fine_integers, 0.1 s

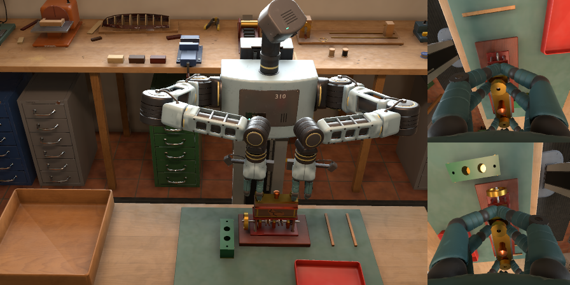R 411 -55 1036, 0 0 -100, -99 12 0, 0, tips 19 -7 126, 19 3 125, -19 17 131, -19 -17 130. L 415 84 1036, 1 0 -100, 99 -13 1, 0, tips 19 7 126, 19 -2 125, -19 -18 131, -19 17 131. Base. Camera 1526 -147 2026, -81 -2 -59, -2 100 0
41069,-5529,103643,20762,-23538,-60,0,1857,-675,12626,1857,264,12473,-1857,1686,13080,-1857,-1725,13049,41510,8437,103647,23575,20718,73,0,1857,719,12647,1857,-239,12497,-1857,-1755,13056,-1857,1694,13054,0,0,0

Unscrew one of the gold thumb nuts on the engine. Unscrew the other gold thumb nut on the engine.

42274,-5368,103699,27061,-15995,35,0,1857,-275,12326,1857,-536,11873,-1857,-1014,11680,-1857,875,11749,40413,8243,103700,15912,27078,74,0,1857,19,12247,1857,861,11697,-1857,1145,11556,-1857,-1206,11554,-3,-26,-2
